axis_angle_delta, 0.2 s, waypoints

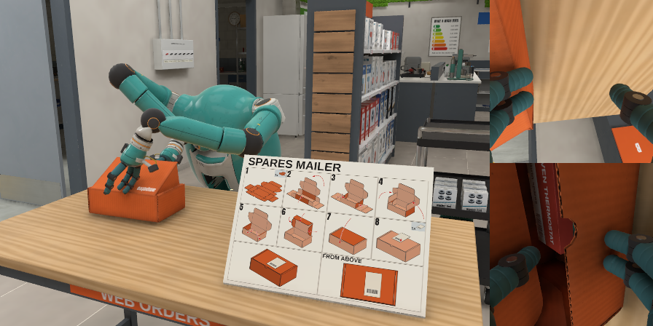R 476 6 73, 81 11 -58, -58 -7 -81, 54, tips 0 -36 146, 12 36 147, -12 36 147. L 673 22 115, 28 -44 -86, 96 21 20, 65, tips 0 42 145, 12 -40 146, -12 -41 147. Base. Camera 1609 985 501, -85 -48 -24, -49 87 -1

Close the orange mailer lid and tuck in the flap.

right position: -0.3 0.0 0.2; rotation: 0.02 -0.36 -0.93 0.1; gripper: 5.7; thumb: 0.0 -0.2 0.0; index: 0.0 0.0 0.0; middle: 0.0 0.0 0.0
left position: -1.5 -0.2 0.3; rotation: -0.27 0.96 -0.03 0.5; gripper: 7.0; index: 0.0 -0.9 0.1; middle: 0.0 0.0 0.0
base: 0.0 0.0 0.0
